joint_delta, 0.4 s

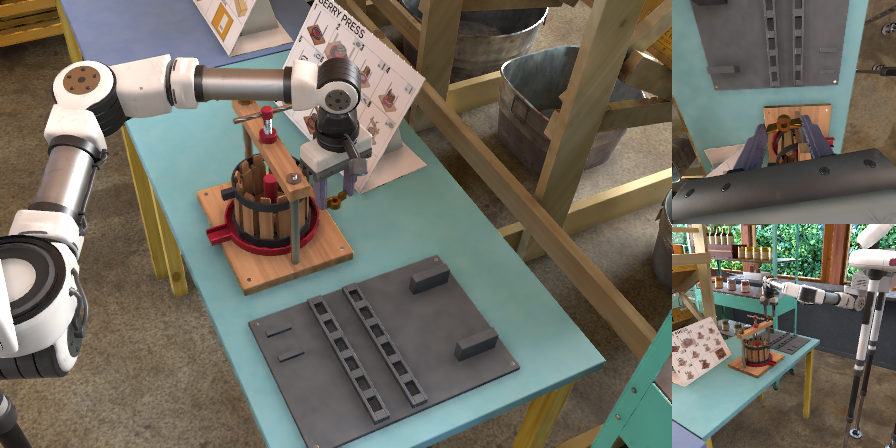R joints -69 103 88 95 76 91 53, 738 186 250, 0 0 -100, -98 -19 0, 47. Torso joints 682. Base. Camera 339 -625 1135, 31 61 -73, 91 -42 3

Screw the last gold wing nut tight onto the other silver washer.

R455528488499471509359490 B500500500
